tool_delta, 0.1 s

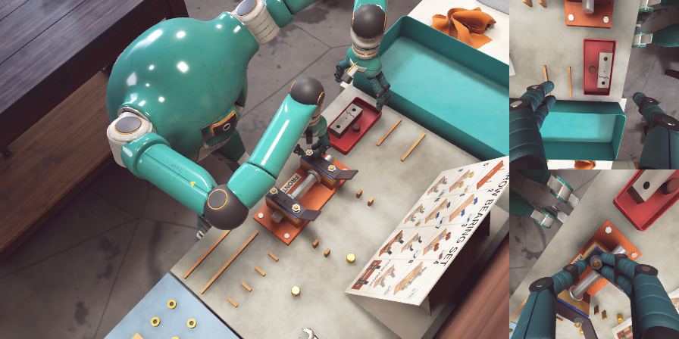R 18 1104 680, -1 100 1, 100 1 5, 20, tips 0 -19 145, 12 18 146, -12 18 146. L 157 1034 806, 0 100 1, -74 -1 67, 115, tips 0 66 145, 12 -65 146, -12 -65 147. Base. Camera 1209, -9 86 49, 99 11 0

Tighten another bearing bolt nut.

R500500504500501469501t500500500i500500500m500500500 L500500500500500500501t500500500i500500500m500500500 B500500500
